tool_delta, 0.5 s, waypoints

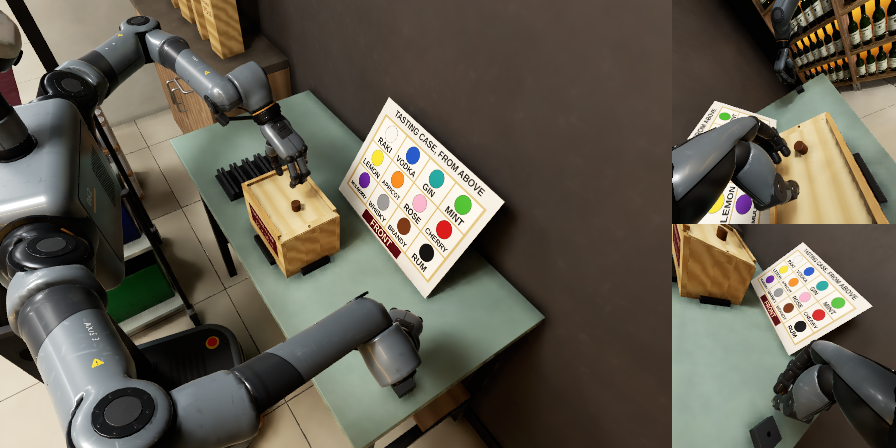R 104 799 355, 1 100 0, 40 0 92, 2, tips 17 36 123, 24 50 124, 6 58 125, -14 43 56. L -118 703 730, 0 100 0, -76 0 65, 34, tips 16 -22 123, 26 -73 124, 6 -72 124, -13 -40 63. Base. Camera 911, 0 77 64, 100 1 0

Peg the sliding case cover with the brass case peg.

R597567453498500500498t501514495i500497499m500490496r500500500 L437598486500500477501t500500500i500500500m500500500r500500503
